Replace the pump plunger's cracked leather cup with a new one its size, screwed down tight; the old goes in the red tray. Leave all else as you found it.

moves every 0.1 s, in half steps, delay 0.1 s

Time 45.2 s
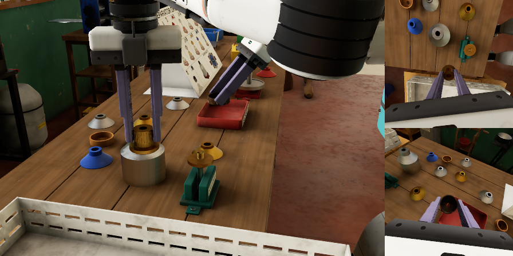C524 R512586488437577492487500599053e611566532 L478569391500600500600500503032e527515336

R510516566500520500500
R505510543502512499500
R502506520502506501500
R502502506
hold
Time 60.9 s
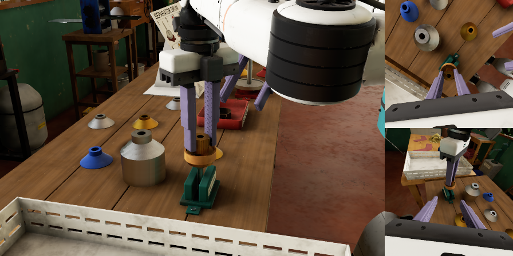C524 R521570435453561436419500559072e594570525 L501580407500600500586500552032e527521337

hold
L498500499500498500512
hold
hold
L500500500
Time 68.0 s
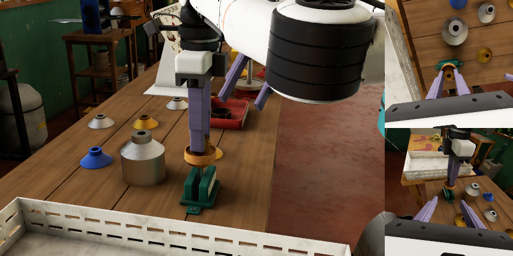C524 R521570435453561436419500559072e594570525 L501580407500600499535501594032e527521337

L500500500502600499500
L500500500502562499500
hold
hold
L500500500500500500500
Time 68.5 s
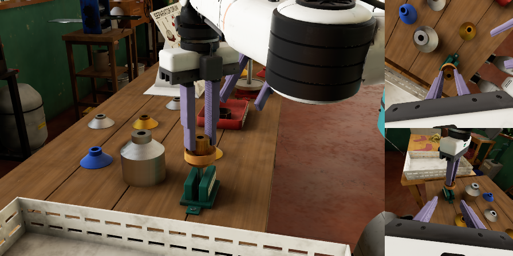C524 R521570435453561436419500559072e594570525 L501580407500600500587500550032e527521337

L500500500500500500512
hold
hold
hold
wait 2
L500500500500492500500
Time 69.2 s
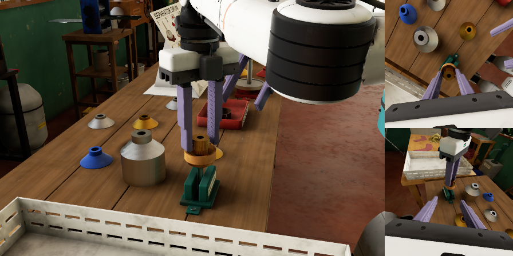C524 R521570435453561436419500559072e594570525 L501580407500600500587500550044e527521337

L500500500500454500500
L500500500500414500500
L500500500500396500500
L502500499500394500500
L502500499500392500500
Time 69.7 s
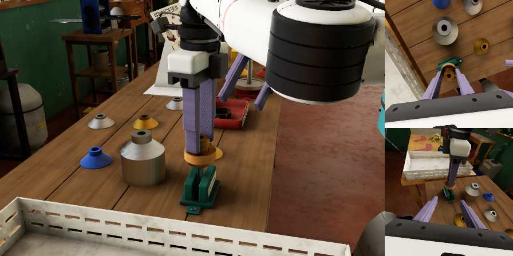C524 R521570435453561436419500559072e594570525 L501580407500600499538501592044e527521337

L500500500498392501500
L500500500498392501500
L500500500500392500500
L500500500500394500500
L500500500500394500500
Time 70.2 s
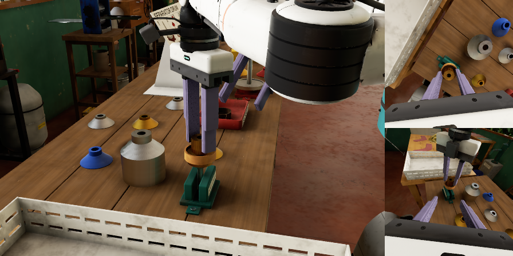C524 R521570435453561436419500559072e594570525 L501580407501600499441501580044e527521338

L501500502500392500500
L500500500501392502500
L500500500501392502500
L500500500500392500500
L500500500500394500500e500492500
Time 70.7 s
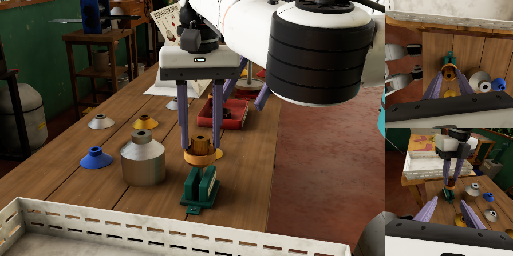C524 R521570435453561436419500559072e594570525 L501580407501600500400501491044e527522337

L500500500498394501500
L500498500498392501500
R500502500 L500500500500392500500
L500500500500394500500
L500500500500394500500
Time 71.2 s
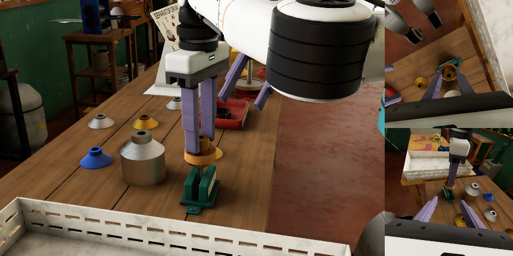C524 R521570435453561436419500559072e595570525 L501579407501600500457500410044e527521337

L501500502498392501500
L500500500498392501500
L500500500500392500500
L500500500500392500500
L500500500498394501500
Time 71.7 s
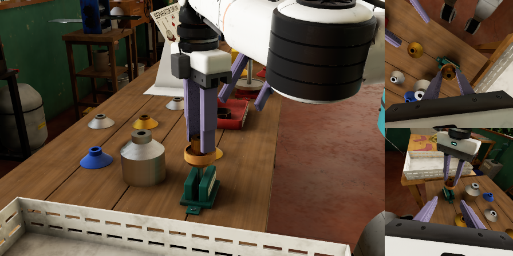C524 R521570435453561436419500559072e595570525 L501579407501600500555500416044e527521337

L500500500498394501500
L500500500498392501500
L499500498500400500500
L500500500500438500500
L500500500500478500500
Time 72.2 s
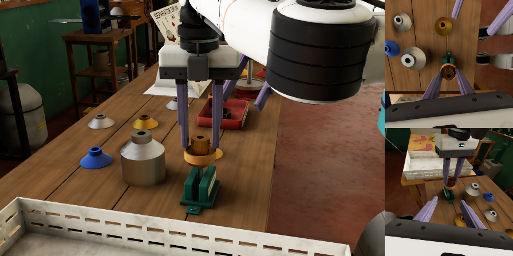C524 R521570435453561436419500559072e595570525 L501579407500600500600500496044e527521337

hold
L500500500500502500460
L500500500500502500460
L500500500500500500460
hold
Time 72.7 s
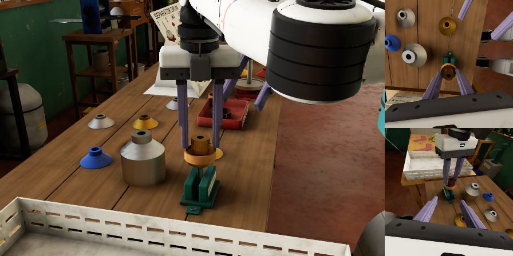C524 R521570435453561436419500559072e595570525 L501579407500600500600500500044e527521337

hold
L500500500500500500468
L500500500500508500500
L500500500500546500500
L500500500500586500500
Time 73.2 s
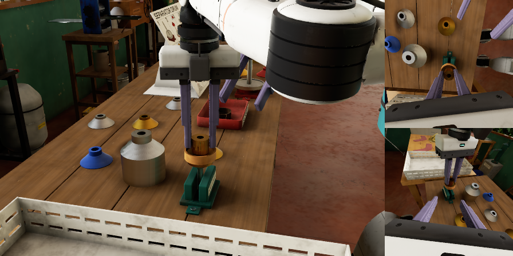C524 R521570435453561436419500559072e595570525 L501579407500600500600500493032e527521337

L500500500500604500500
L500500500500608500500
L500500500502608499500
L500500500502606499500
L500500500502606499500
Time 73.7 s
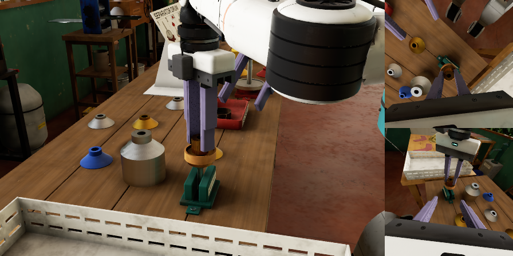C524 R521570435453561436419500559072e595570525 L501580407500600500549500413032e527521337

L500500500502608499500
L500500500501608498500
L500500500501608498500
L500500500502608499500
L500500500502608499500
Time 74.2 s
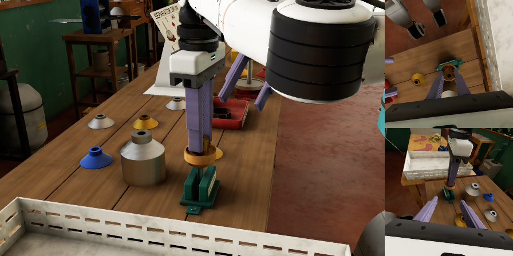C524 R521570435453561436419500559072e595570525 L501580407501600499451500413032e527521337

L500500500501608498500
L500500500501608498500
L500500500501606498500
L500500500501606498500
L500500500501608498500
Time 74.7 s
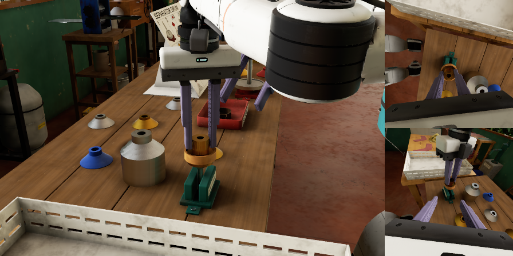C524 R521570435453561436419500559072e595570525 L501580407500600499400500497032e527521337

L500500500501608498500
L500500500499608498500
L500500500499608498500
L500500500499608498500
L502500499499608498500
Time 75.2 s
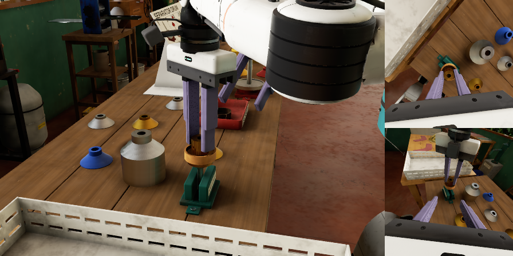C524 R521570435453561436419500559072e595570525 L501580407500600500446500584032e527521337

L502500499499606498500
L500500500499606498500
L500500500499608498500
L500500500498608499500
L500500500499608498500
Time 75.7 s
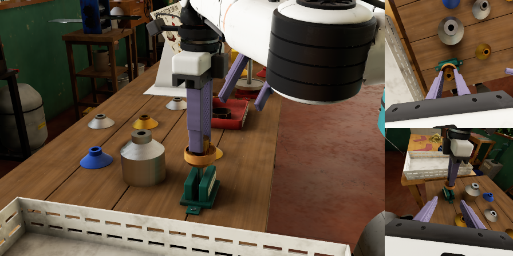C524 R521570435453561436419500559072e595570525 L501580407500600500544500590032e527521337

L500500500499600498500
L500500500500562500500
L500500500500522500500
hold
hold
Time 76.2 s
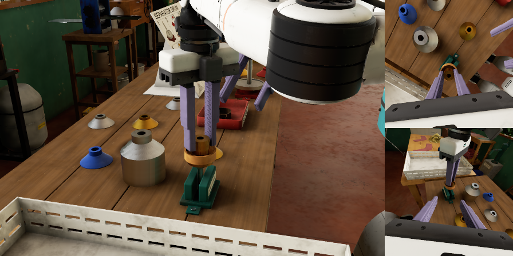C524 R521570435453561436419500559072e595570525 L501580407500600500587500550032e527521337

L500500500500500500512
hold
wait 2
L500500500500492500500
L500500500500454500500
L500500500498414501500
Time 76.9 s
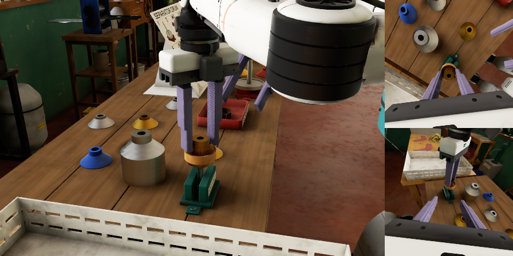C524 R521570435453561436419500559072e595570525 L501580407500600500585500552044e527521337

L500500500498396501500
L500500500500392500500
L502500499500392500500
L502500499500392500500
L500500500500392500500
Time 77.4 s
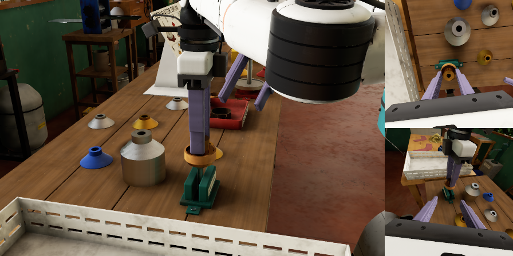C524 R521570435453561436419500559072e595570525 L501580407500600499509501600044e527521338

L500500500500394500500
L500500500500394500500
L500500500498392501500
L500500500498392501500
L500500500501392502500
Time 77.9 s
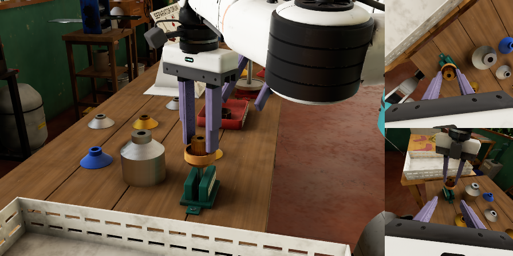C524 R521570435453561436419500559072e595570525 L501580407501600499419501559044e527521338

L500500500501392502500
L500500500500394500500
L500500500500394500500
L500500500500392500500
L500500500500392500500
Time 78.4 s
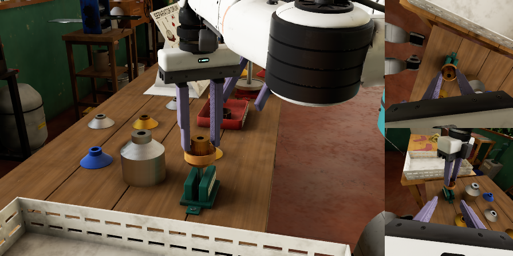C524 R521570435453561436419500559072e595570525 L501580407501600500408501461044e527522337

L501500502498392501500
L501500502498394501500e499494498
L500500500500394500500
L499500498500392500500
L500500500498392501500
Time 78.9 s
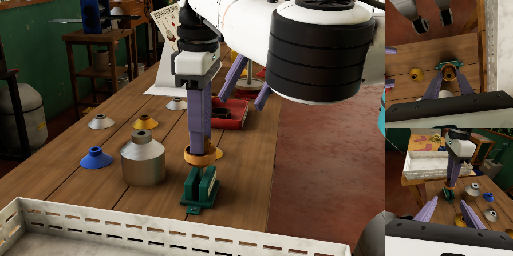C524 R521570435453561436419500559072e595569525 L501580407501600500486500401044e527521337

L500500500498392501500
L500500500498392501500
L500500500500394500500
L500500500500394500500
L500500500498392501500
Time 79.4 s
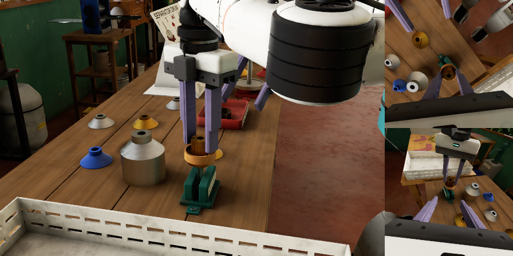C524 R521570435453561436419500559072e595569525 L501580407501600500577500437044e527522337

L500500500498400501500
L500500500500438500500
hold
L500500500500498500500
L500500500500500500460
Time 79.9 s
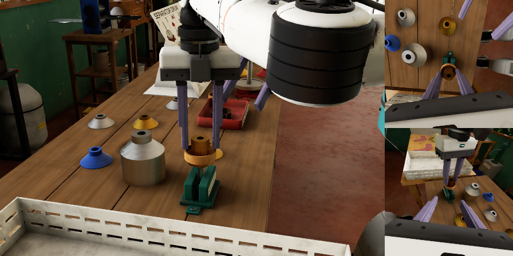C524 R521570435453561436419500559072e595569525 L501580407500600500600500500044e527522337

L500500500500500500460
L500500500500500500460
L500500500500500500460
hold
hold
L500500500500508500500
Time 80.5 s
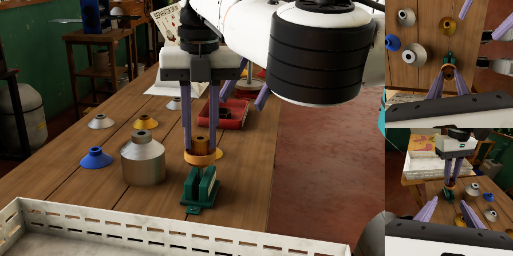C524 R521570435453561436419500559072e595569525 L501580407500600500600500501032e527522337

L500500500500546500500
L500500500500586500500
L500500500500604500500
L500500500500608500500
L500500500502608499500
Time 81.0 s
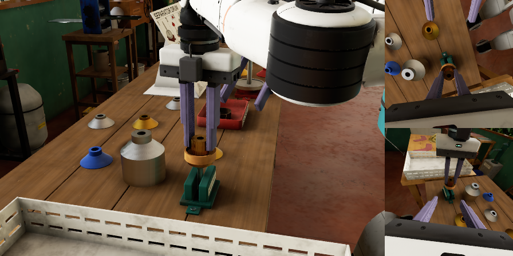C524 R521570435453561436419500559072e595569525 L501580407500600500586500448032e527522337

L500500500502608499500
L500500500501608498500
L500500500501606498500
L500500500502606499500
L500500500502608499500
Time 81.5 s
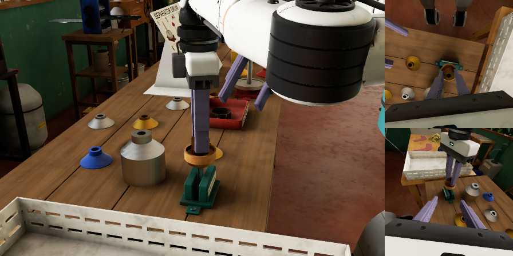C524 R521570435453561436419500559072e595569525 L501580407501600500500500400032e527522337

L500500500502608499500
L500500500501608498500
L500500500501608498500
L500500500501608498500
L500500500501608498500
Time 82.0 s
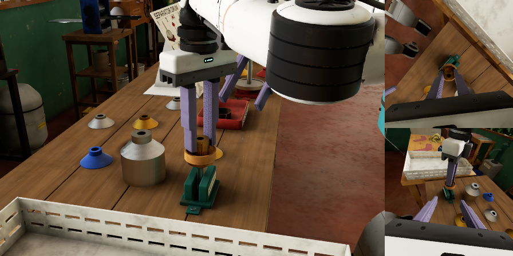C524 R521570435453561436419500559072e595569525 L501580407500600499414500449032e527521337

L500500500501606498500
L500500500501606498500
L500500500499608498500
L500500500499608498500
L500500500499608498500
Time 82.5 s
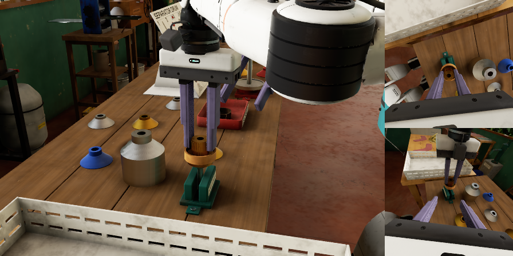C524 R521570435453561436419500559072e595569525 L501580407500600499412500547032e527521337

L500500500499608496500
L500500500499608496500
L500500500499608498500
L500500500499606498500
L500500500499606498500
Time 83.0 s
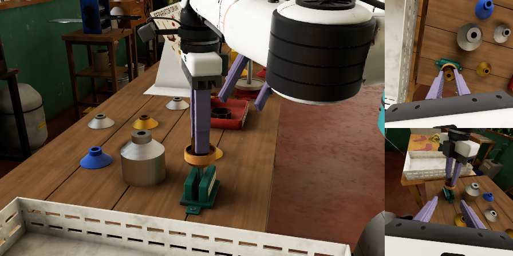C524 R521570435453561436419500559072e595569525 L501580407500600500495500600032e527521337

L500500500499608498500
L500500500500608500500
L500500500500600500500
L500500500500562500500
L500500500500522500500
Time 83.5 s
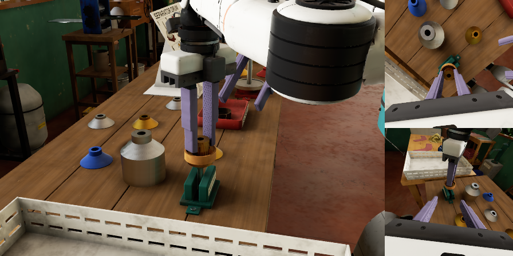C524 R521570435453561436419500559072e595569525 L501580407500600500581500558032e527521337

hold
hold
L500500500500500500512
hold
hold
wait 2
